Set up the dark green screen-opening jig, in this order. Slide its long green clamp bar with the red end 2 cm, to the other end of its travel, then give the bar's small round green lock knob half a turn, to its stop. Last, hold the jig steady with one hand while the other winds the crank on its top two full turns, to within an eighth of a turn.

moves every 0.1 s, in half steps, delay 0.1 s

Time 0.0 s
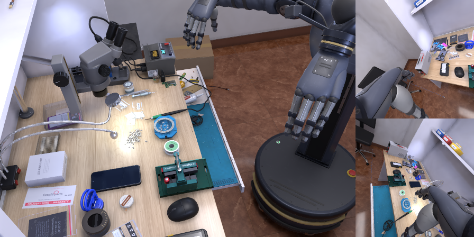C546 R517647483500600500443500418096t515488623i521606624m504606625r487607622l472604602e531650565 L560626370500600500557500582096t515512623i521394624m504394625r487393622l472396602e648611382

hold
Rm500498500
Ri498500500m500481499r500489501l500498501
Ri496500500m500456485r500458494l502476507
Ri495500500m502445462r502437467l506446496
Rm502459456r503449447l507439468
Ri498500500m502483469r502477457l505462455
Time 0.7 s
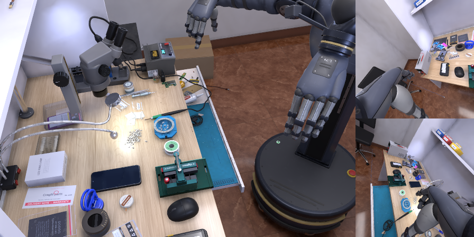C546 R517647483500600500443500418073t515488623i516605624m505548591r489543590l477550597e531650566 L560626370500600500557500582096t515512623i521394624m504394625r487393622l472396602e648611382

Rm501496487l501489465
Rm500499494l500500486
Rm500500496r500500498l501500497
Rm500500497r500500498l501500498
R496502499r500500498
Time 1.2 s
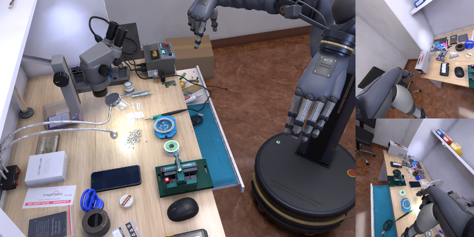C546 R517647483500600500443500418072t515488623i515605624m506544575r490539569l479538563e531650566 L560626370500600500557500582096t515512623i521394624m504394625r487393622l472396602e648611382

R490506499498500499500r500500498l500500498
R484510499497500497500r500500498e503518499
R478514497495500496500l500500499e501522490
R470518494495498496500r500501499l500501499e501528490
R465526491495498496500r500501499e501534485
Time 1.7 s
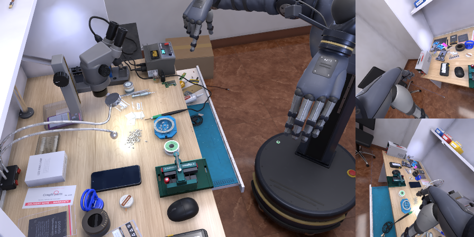C546 R512651482503600497444499417072t515488623i515605624m506544575r490539567l479539560e532655564 L560626370500600500557500582096t515512623i521394624m504394625r487393622l472396602e648611382

R465532486493496496500e503538486
R462538481493496496500e502542482
R460544476495494496500e499548472
R460550468494492498500e499548466
R464556456494490498500e498548461
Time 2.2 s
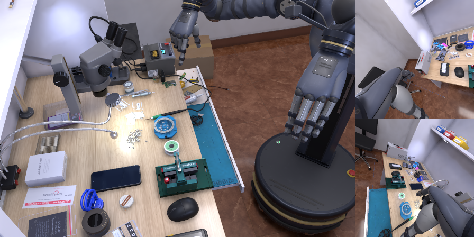C546 R502662476507599492448497415072t515488623i515605624m506544575r490540566l479539560e532666558 L560626370500600500557500582096t515512623i521394624m504394625r487393622l472396602e648611382

R470560446494486498500e495548452
R475562435496484501500e494546443
R481562424497482503500e492542436
R489558414498478506500e490536429
R497554408499476508500e490530427
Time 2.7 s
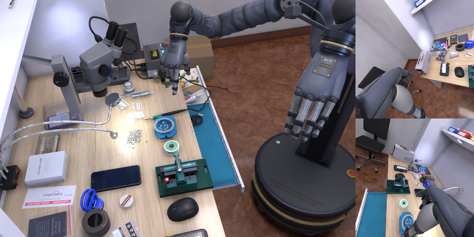C546 R495679457509599490463494407072t515488623i515606624m506544575r490540566l479539560e529678542 L560626370500600500557500582096t515512623i521394624m504394625r487393622l472396602e648611382

R505550403501474511500e489522425
R510542400502474513500e490516423
R516534402503474516500e490510423
R519528405503474518500e492502428
R521522410504474518500e493496432
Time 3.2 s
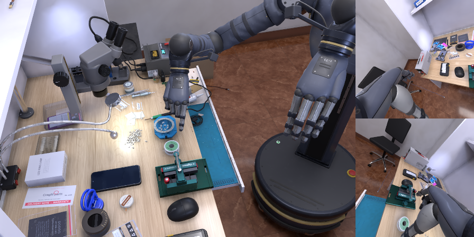C546 R498690430498600495489495401072t515488623i515605624m506544575r490540566l479539560e527681520 L560626370500600500557500582096t515512623i521394624m504394625r487393622l472396602e648611382

R523514419504476518500e493492439
R521510429503478518500e495492446
R518506439503482518500e496490454
R515502450503484516500e496490461
R513500460502486513500e497492470
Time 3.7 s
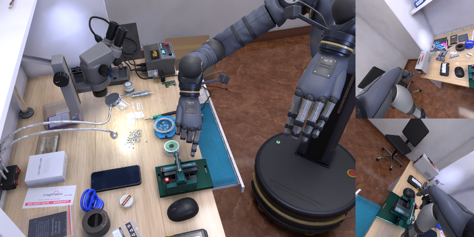C546 R503693411482598497510499400072t515488623i515606624m506544575r490540566l479539560e525678505 L560626370500600500557500582096t515512623i521394624m504394625r487393622l472396602e648611382

R509500472501490509500e499494478
R505500485e499496489
R502500494499498502500
hold
hold
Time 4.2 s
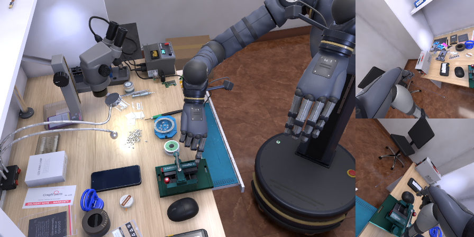C546 R504693407478597497515500401072t515488623i515606624m506544575r490540566l479539560e525677502 L560626370500600500557500582096t515512623i521394624m504394625r487393622l472396602e648611382

hold
Rt500506502i500494502 L489530520499510502500
Rt500512501i500489501 L479562539499520502500
Ri500488501 L475576544499524502500
R500502500t500511500i500489500 L474574546499524502500
Rt500511500i500488500 L473574548499524502500
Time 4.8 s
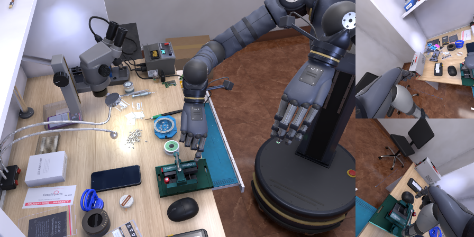C546 R504693407478597497515500401054t515499624i516593625m506544575r490540566l479539560e525677502 L556639378499600500568501573096t515512623i521394624m504394625r487393622l472396602e647621380

Rt500512500i500488500 L473576548499524504500e497542495
Rt500512500i500489500 L473578548499526504500
R500502500t500511500i500495500 L473578548499526502500
Rt500503500i500495500 L471580549499526502500
Rt500502500 L471580549497526503500
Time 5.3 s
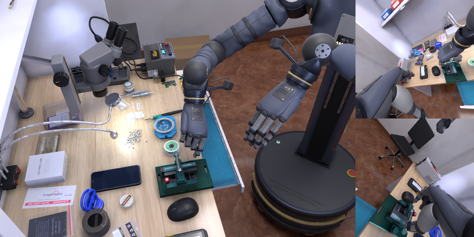C546 R504693407478597497515500401030t515516625i516578626m506544575r490540566l479539560e525677502 L548660391496600499584504555096t515512623i521394624m504394625r487393622l472396602e645633380

Rt500498500i500499500 L472582552499526504500
R502500501t500507499i500493499m500500499r500500499l500500499 L470582551499526502500e483542513
Rt500503500i500499500l501500500 L467586548499526502500
Rt500506499i500494499l500500499 L463586542499526504500
Rt500499500i500502500m500500501l500499500 L457584534499524504500
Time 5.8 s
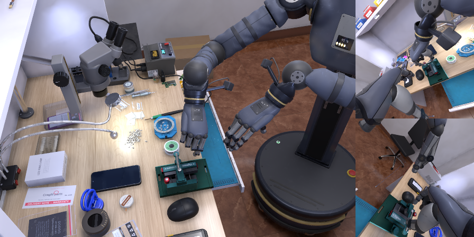C546 R504694407478597497515500401024t515520624i516573625m506544574r490540566l479539559e525678502 L539684405494600499595506532096t515512623i521394624m504394625r487393622l472396602e640647384

R500502500 L454582525499520502500
Rl500500501 L453580516499518502500
Ri499501500 L455572508499514504500e472528535
L472544503499508502500
Rr500500501
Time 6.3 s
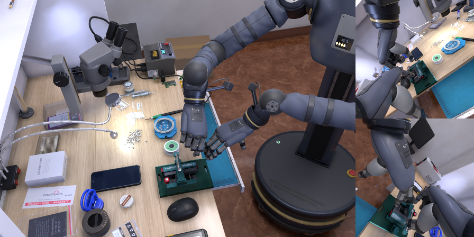C546 R504694407478597497515500401025t515519624i515574625m506544575r490540566l478539560e525677502 L526705410492600499599508515096t515512623i521394624m504394625r487393622l472396602e632656393

hold
hold
hold
hold
R500504500e500506500 L500504500e500506500
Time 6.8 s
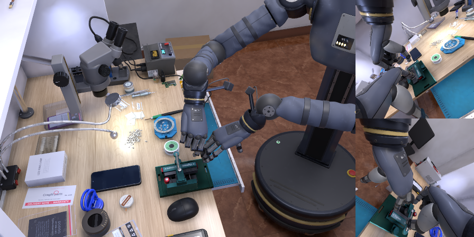C546 R504694407478597497515500401025t515519624i515574625m506544575r490540566l478539560e525677502 L526706410492600499599508514096t515512623i521394624m504394625r487393622l472396602e632656393

R500516500e500520500 L500518500e500520500
R500534500e500536500 L500534500e500534500
R500544500e500544500 L500544500e500544500
R500546500e500544500 L500544500e500546500
R500538500e500540500 L500538500e501542498
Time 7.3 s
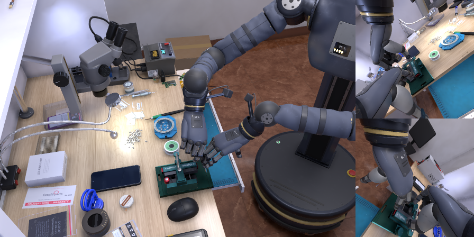C546 R504703407478597497515500401025t515519624i515574625m506544575r490540566l478539560e525687502 L526715410492600499599508514096t515512623i521394624m504394625r487393622l472396602e632665393

R500526500e500530500 L500526500e501528498
hold
hold
hold
hold
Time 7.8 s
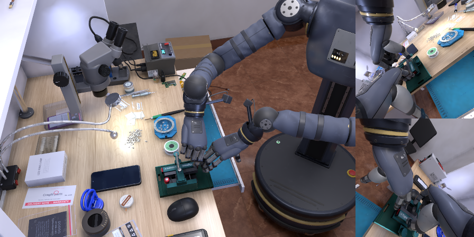C546 R504707407478597497515500401025t515519624i515574625m506544575r490540566l478539560e525690502 L526718410492600499599508514096t515512623i521394624m504394625r487393622l472396602e632669393

hold
R499518502 L494520500
R499534504 L489540503
R496540505 L489542503
R497534503 L491534501
R497530501 L497530501
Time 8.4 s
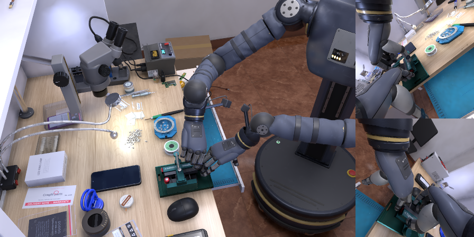C546 R503714408478597497515500401025t515519624i515574625m506544575r490540566l478539560e526693505 L524726410492600499599508514096t515512623i521394624m504395626r487393622l472396602e630673397

R498528499 L503526499
R496528499 L504534499m500497500
R494526498 L507542498
R494524498 L509552499m501498501
R492522499 L509560497m501500502
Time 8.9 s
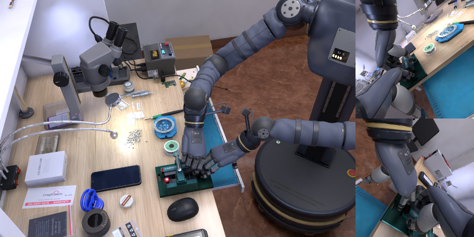C546 R503720408478597497515500401025t515519624i515574625m506544575r490540566l478539560e528695506 L524728411486599498598514514096t515512623i521394624m503392623r487393622l472396602e632676396

R490516505 L507558498m501501503
R489510513 L505554497i500502501m502503505
R487506519 Li500503501
R487506521 L503552497i500504502m502505506
R487508519 Lm502506506
